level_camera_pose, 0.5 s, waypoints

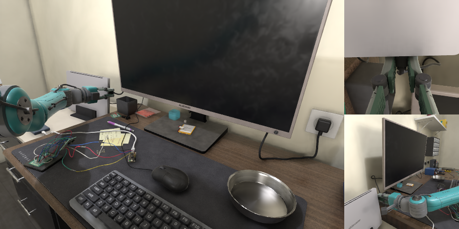R -291 295 943, 59 13 79, 5 -99 12, 15. Camera 387, 1 39 92, 100 -3 0
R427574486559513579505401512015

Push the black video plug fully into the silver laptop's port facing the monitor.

R427573486559513579505401513030
